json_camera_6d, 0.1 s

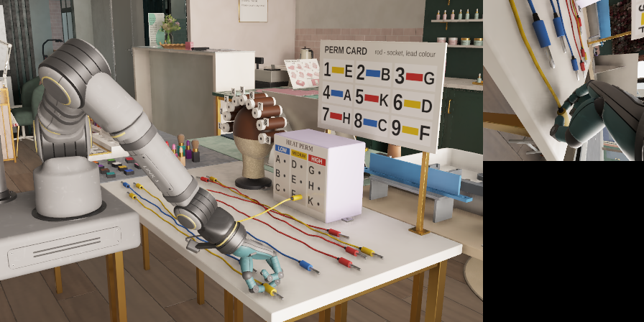R 53 249 981, 29 95 -14, 83 -17 53, 3, tips 15 27 90, 15 49 91, 5 37 62. Base. Camera 486, 0 -97 -25
{"arm": {"position": [0.053, 0.249, 0.981], "rotation": [-0.478, 0.273, 0.835, 0.829, -0.172, 0.532], "gripper": 0.003, "thumb": [0.015, 0.027, 0.090], "index": [0.015, 0.049, 0.091], "middle": [0.005, 0.037, 0.062]}, "base": [0.000, 0.000, 0.000]}

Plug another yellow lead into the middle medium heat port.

{"arm": {"position": [0.054, 0.218, 0.989], "rotation": [-0.533, 0.286, 0.796, 0.785, -0.186, 0.591], "gripper": 0.000, "thumb": [0.017, 0.042, 0.081], "index": [0.018, 0.036, 0.082], "middle": [0.005, 0.037, 0.059]}, "base": [0.000, 0.000, 0.000]}
